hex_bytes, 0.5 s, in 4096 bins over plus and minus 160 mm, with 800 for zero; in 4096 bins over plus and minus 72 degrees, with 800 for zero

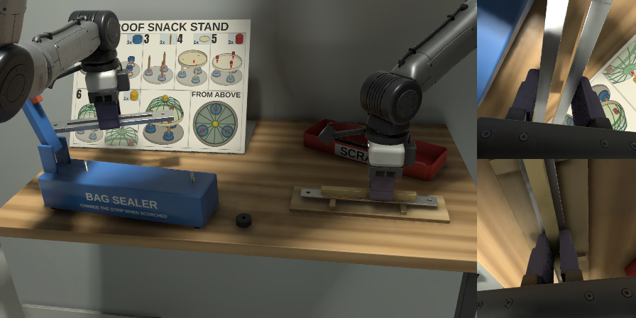R 231 455 746, 0 100 -1, 21 0 98, 12. L -273 361 909, 0 100 0, -17 0 99, 41. Base. Camera 488, -2 45 89, 100 5 0

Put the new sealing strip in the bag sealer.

8047FC6AA800800800EF6800800800800800800A5C800800800
